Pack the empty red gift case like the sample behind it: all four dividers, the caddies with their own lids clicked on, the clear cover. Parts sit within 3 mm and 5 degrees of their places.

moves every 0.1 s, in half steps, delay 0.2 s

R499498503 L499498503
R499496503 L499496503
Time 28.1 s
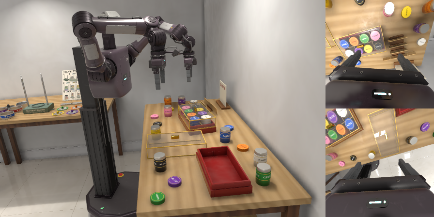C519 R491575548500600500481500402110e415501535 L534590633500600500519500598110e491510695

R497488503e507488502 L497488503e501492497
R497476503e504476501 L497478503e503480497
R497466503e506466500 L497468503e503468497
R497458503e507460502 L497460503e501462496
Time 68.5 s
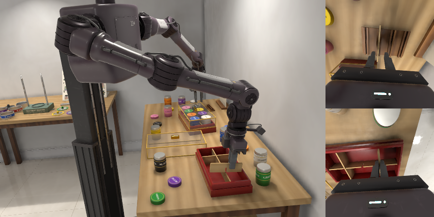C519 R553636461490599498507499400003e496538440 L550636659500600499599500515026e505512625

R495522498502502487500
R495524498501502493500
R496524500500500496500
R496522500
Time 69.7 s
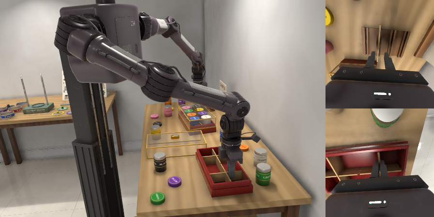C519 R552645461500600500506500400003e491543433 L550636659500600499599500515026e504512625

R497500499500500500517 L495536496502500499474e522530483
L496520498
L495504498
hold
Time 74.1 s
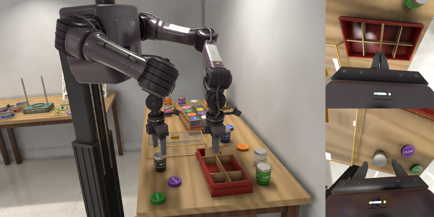C519 R486630492500600500542500409072e491537423 L541627476500600500507500400003e543526542

hold
L498500501
R499500503
L497500502
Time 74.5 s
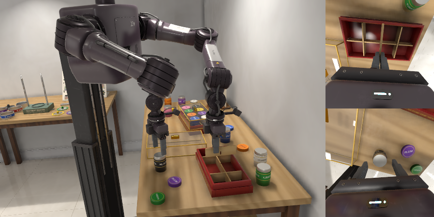C519 R486630492500600500542500409072e491537423 L541627476500600500507500400003e543526543

R498500501
hold
hold
L500506500501500493500
L502514499500500488500
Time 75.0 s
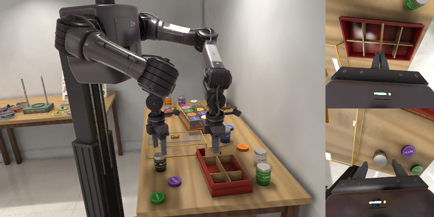C519 R486630492500600500542500409072e491537423 L541628476500600500507500400003e543526543

L502518499501500486500
L502518499501498486500
L499520498
L498522501501500497500
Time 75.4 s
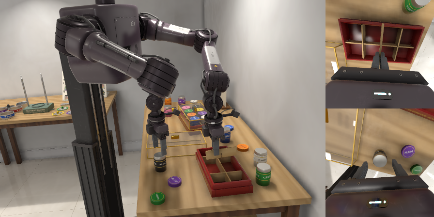C519 R486630492500600500542500409072e491537423 L542630476507600500507500400003e542527541

L496516500
L490508499
L488504500
L488506500
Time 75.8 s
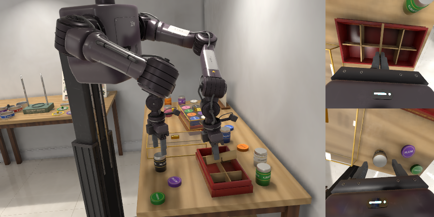C519 R486630492500600500542500409072e491537423 L542635476511599501508500400003e541529539

L494510501498500505500
L496514500499500510500
L498518501498500513500
L498518501499500514500
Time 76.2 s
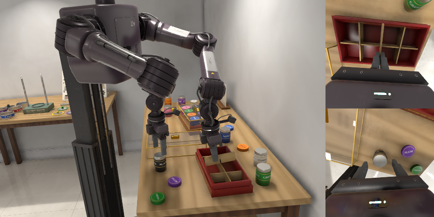C519 R486630492500600500542500409072e491537423 L540637476510599501508500400003e541530539

L498522501499500510500
L500524500500500504500
L498524501
L498520501
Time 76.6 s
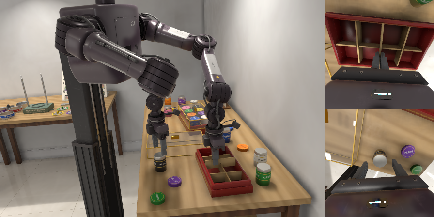C519 R486630492500600500542500409072e491537423 L541641476501600500508500400003e540533539

L498510501
L498502501
hold
hold
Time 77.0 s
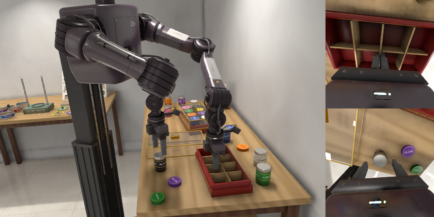C519 R486630492500600500542500409072e491537423 L541646476500600500508500400003e538535538

hold
hold
L499500503
hold
hold
L499500503500500500517
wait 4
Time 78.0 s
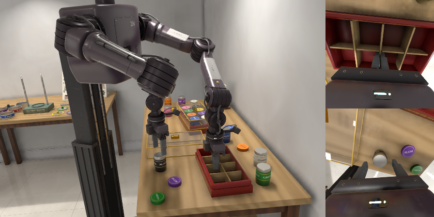C519 R486630492500600500542500409072e491537423 L541646476500600500508500400004e539535538

L497498499
L497478499
L498444501
L510434529500492500540
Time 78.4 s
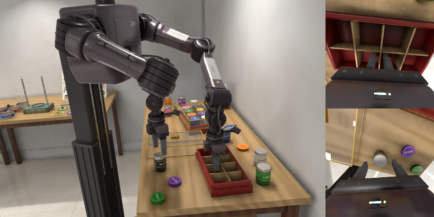C519 R486630492500600500542500409072e491537423 L541645476500600500508500400020e539536538

L525450573500478500540
L536470604500466500540e519474599
L542484614500464500540
L540492615500464500536
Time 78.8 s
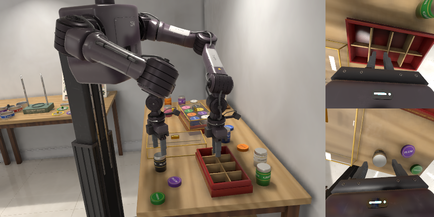C519 R486630491500600500542500409072e491537423 L545634486500600500519500402028e543530549

L539494614500462500500
L540494611501462502500
L540494611501464502500
L541492613500464500500e476478580
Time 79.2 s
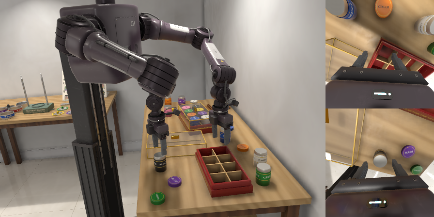C519 R486630492500600500542500409072e491537423 L554632512500600500546500411072e543526572

L541492613500464500500
L537492601500468500500
L528494583502474499500
L519496554502482499500
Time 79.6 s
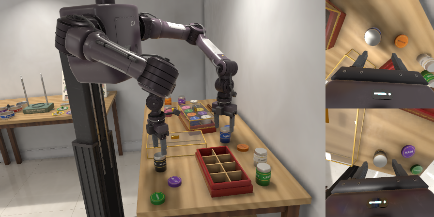C519 R486630492500600500542500409072e491537423 L564631537500600499569500427072e537521591

L506498519
hold
hold
L497498499
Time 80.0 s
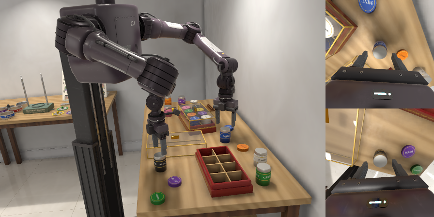C519 R486630492500600500542500409072e491537423 L567630546500600500576500435072e533520599

hold
L497500499
L495518498
L493538495
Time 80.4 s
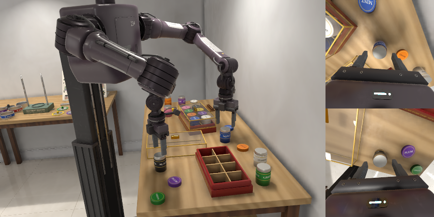C519 R486630492500600500542500409072e491537423 L567630546500600500576500435072e533520599

L494544494
L496538498500500500460
L497520499500500500460
L498504501499498498460
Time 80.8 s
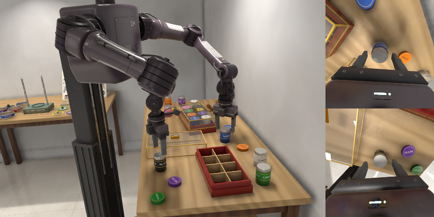C519 R486630492500600500542500409072e491537423 L567638545500600500576500435072e534523596

hold
L496498500500500500500
L497498499500500500460
L497498499500500500460
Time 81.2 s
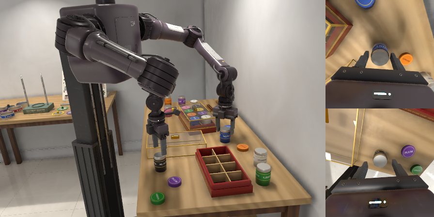C519 R486630492500600500542500409072e491537423 L567640546500600500576499435056e534525595

L497498499500500500490
L496492498500500500490
L496466493500500500490
L495438482
L483430450e514476485
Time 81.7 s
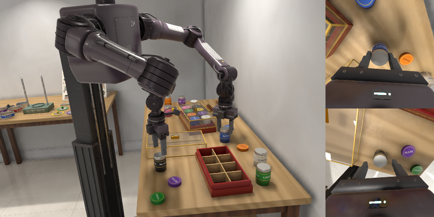C519 R486630492500600500542500409072e491537423 L567640546500600500576500435050e534525596

L473440416
L469456396
L467472390
L466482388
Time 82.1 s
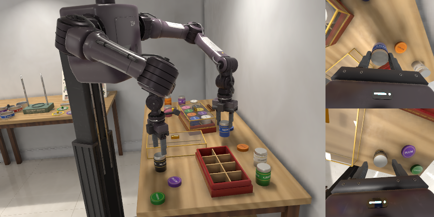C519 R486630492500600500542499409072e491537423 L564627535500600499576499435050e536520594

L465488389e527512406
L465490389e523508402
L465490389
L466488388
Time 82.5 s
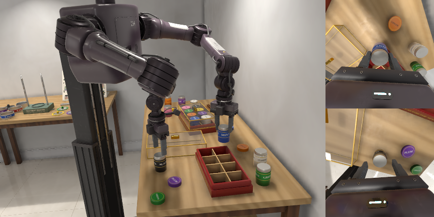C519 R486630492500600500542500409072e491537423 L557622511500600500576500435050e543523576

L466488386
L464490387
L465490389
L465488389
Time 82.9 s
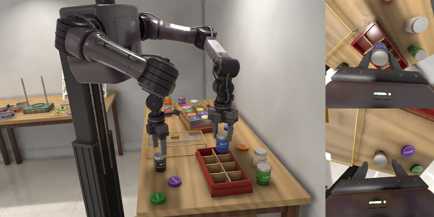C519 R486630492500600500542500409072e491537423 L550620486500600500576500435050e545525554

L467488392
L472492410
L478494432499502498500
L487496466
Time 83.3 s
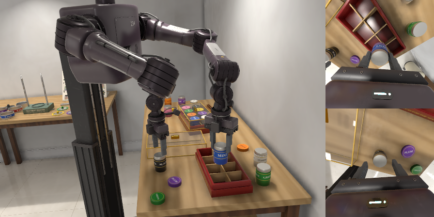C519 R486630492500600500542500409072e491537423 L543619461500600500576500435050e539526531

L496496493
hold
hold
hold
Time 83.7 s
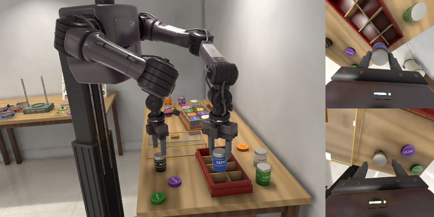C519 R486630491500600500542500409072e491537423 L540618452500600500576500435050e535526522

hold
R497510499500498500500 L497528499
R497520499 L497556499500498500500
R496524498500498500500 L498570501
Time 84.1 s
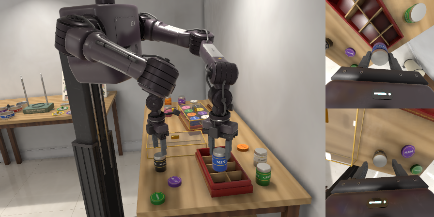C519 R486630492500600500542500409072e491537423 L540618452500600500576500435050e535526522

R496524498500498500500 L501570502e475528480
R496522500 L498558501
R497520502 L498538501
R498520501 L498520504
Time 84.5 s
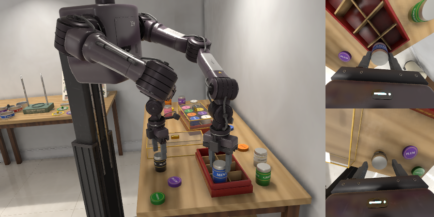C519 R485635491500600500543500410072e490539423 L540632452500600500576500435050e530533518

R501518502500500500460 L498506504500500500514
R499510503500500500460 L497500502
R497504502500500500460 L497500502
hold
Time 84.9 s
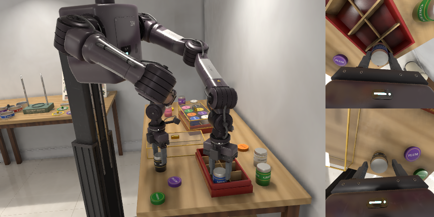C519 R485640491500600500544500410072e489541423 L540638452500600500576500435050e528535517

R498498501500500500460
R498498501500500500460
R498498501500500500490 L499492503
R498498501500500500490 L498462505
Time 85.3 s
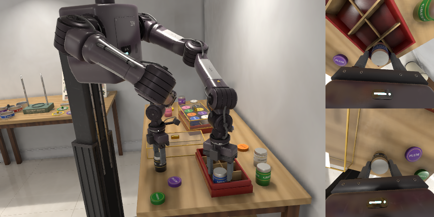C519 R485640491500600500544500410051e488541423 L540638452500600500576500435064e528535516

R500494500500500500490 L499432514500500500508
R509474495 L498438554500502500500
R521452484 L495460597500504500500
R543448462e502450460 L495480620500504500500
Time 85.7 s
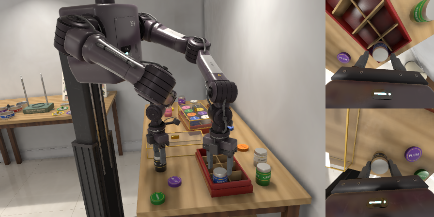C519 R485640491500600500544500410051e488541423 L540631452500600500576500435064e532532520

R563454441e494444448 L497490626500504500500e535488616
R572462429e486448446 L496496626e526486614
R575466425e481454451 L494498623501504502500
R575470425e482460460 L493498621501504502500
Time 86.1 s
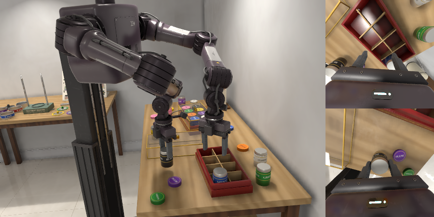C519 R494630483500600500544500410051e488532415 L540625476501600500574499433072e542529545

R575470425e484462468 L495496622500504500500
R573470426e487464473 L493498626
R572470429e492466482 L495498625500504500500
R561476440 L496498622
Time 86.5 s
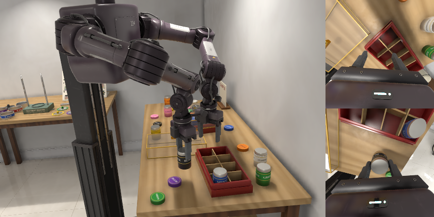C519 R511623466499600500544500410051e484522405 L539625503500600499573499431072e543525571

R544482457499502498500 L496496622501504502500
R521490477 L494496623503504501500
L494496623
L494496623500502500500
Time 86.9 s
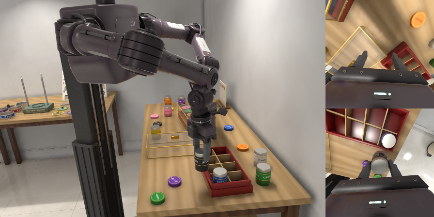C519 R525618453500600500543500410051e482517402 L538624531500600499571500429072e534521597

L494496623500504500500
L496498622500504500500
R498500497 L496498622500504500500
L496496622502504499500
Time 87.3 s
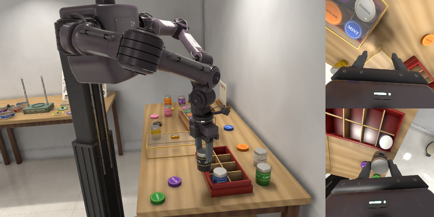C519 R526618453500600500543500410051e482516402 L537624558500600500569500428072e516514618

L495496620502504499500
R497498499 L495496620500504500500
L495496618e436484520
L495496601500502500500e450492512
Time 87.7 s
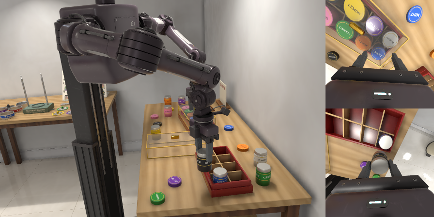C519 R526618452500600500543500410051e482517402 L537623585500600500567500426072e496508629

L497496575
L498498540502502499500
hold
L499498498
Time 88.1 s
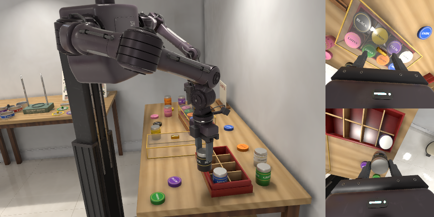C519 R526618453500600500543500410051e482516402 L536623608500600499566499425072e484505632

hold
hold
hold
L496498498
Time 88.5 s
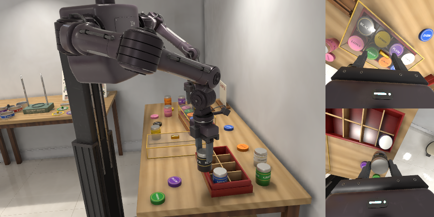C519 R526618452500600500543500410051e482517402 L536623609500600500565500424072e484505632

R496498500
hold
hold
hold
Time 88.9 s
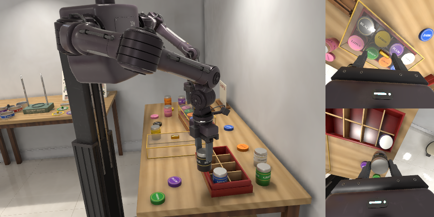C519 R526618453500600500543500410051e482517402 L536623609500600500565500424072e484504632

B501500504
B502502515
B504504531
L498498501 B506506546
B508508557
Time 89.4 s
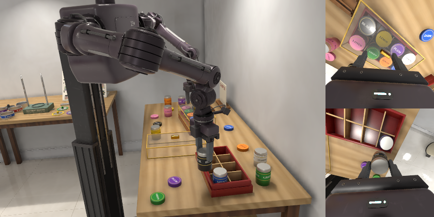C519 R527618454500600500545500410051e485517403 L535623611500600500567500425072e482505633

B508510564
B509510568
B509509567
B508508562
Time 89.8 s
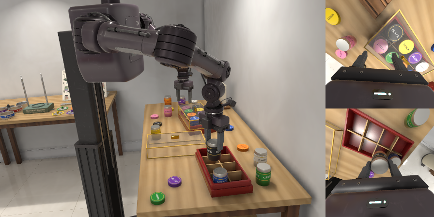C519 R540618473500600500559500419051e506517415 L521623628500600500578500437072e466504641

B506507552
B505506539
B503504525
hold
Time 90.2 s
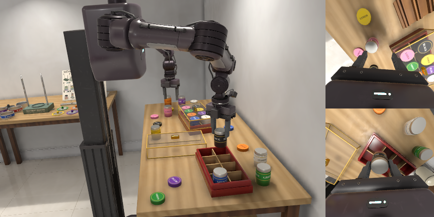C519 R550618496500600500573500432051e528516432 L502623645500600500588500453072e445504647

hold
hold
hold
hold
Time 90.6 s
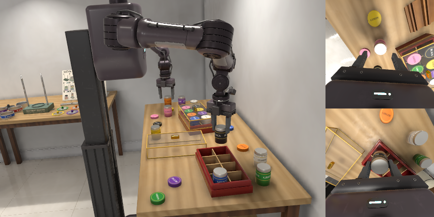C519 R552618502500600500576500435051e532516437 L497623649500600500590500457072e440504648

hold
hold
hold
hold
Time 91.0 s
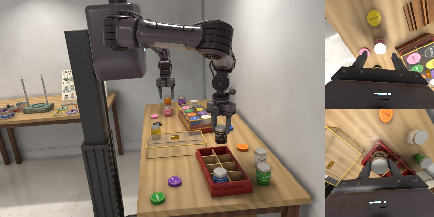C519 R552618501500600500576500435051e532517437 L498623648500600500590500457072e440504648

hold
R500528496
R504558496
R502572496
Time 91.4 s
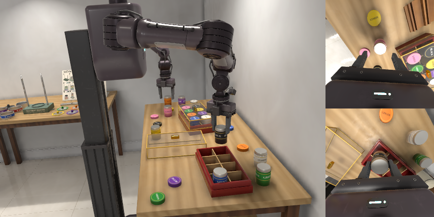C519 R552618501500600500576500435051e532517437 L498623648500600500590500457072e440504648

R500570496
R498558498
R498540498
R498520498
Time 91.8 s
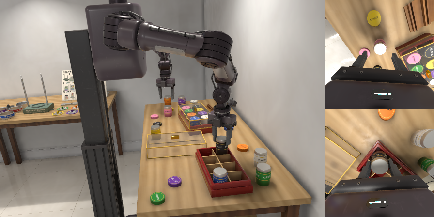C519 R552632501500600500576500435051e532525440 L498623649500600500590500457072e440504648

R498508498500500500513
hold
hold
hold
